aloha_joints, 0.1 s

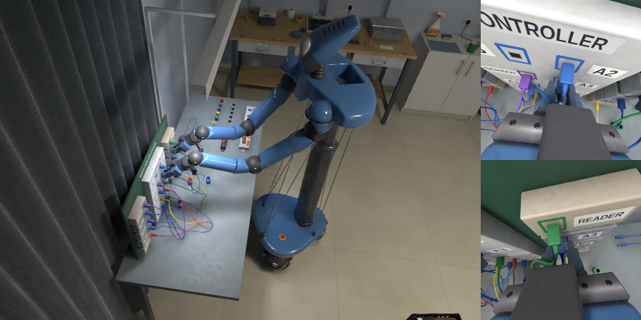R joints -22 45 70 -29 -78 37, 777 -47 271, 68 -23 -69, -32 -95 1, 26. L joints -3 47 64 13 -64 -16, 839 131 269, 71 -24 -66, -32 -95 0, 26. Torso joints 691. Base. Camera 764 1454 1686, -17 -68 -71, -98 20 5
[-0.051, 0.828, 1.114, 0.230, -1.123, -0.287, 0.27, -0.386, 0.791, 1.213, -0.504, -1.367, 0.646, 0.27, 0.691, 0.000, 0.000, 0.000]

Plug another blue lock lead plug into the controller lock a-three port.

[-0.047, 0.804, 1.172, 0.230, -1.157, -0.282, 0.27, -0.396, 0.777, 1.264, -0.500, -1.409, 0.636, 0.27, 0.690, 0.000, 0.000, 0.000]
